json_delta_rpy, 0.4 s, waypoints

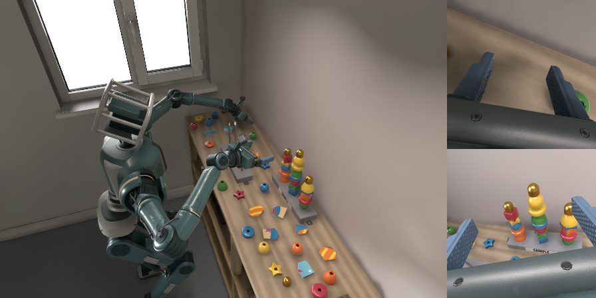R 509 -268 401, 90 33 -27, 34 -94 0, 110. L 727 391 79, 69 12 -72, 17 -98 0, 62. Base. Camera 111 -1122 1166, 22 75 -63, 95 -30 -3

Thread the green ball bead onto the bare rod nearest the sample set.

{"right": {"position": {"x": 0.0, "y": -0.4, "z": -0.1}}, "left": {"position": {"x": -17.0, "y": -90.8, "z": -0.9}, "rotation": {"roll": 0.1, "pitch": 0.0, "yaw": -9.0}}, "base": {"forward": 0.0, "left": -0.1, "turn_left": 0.0}}
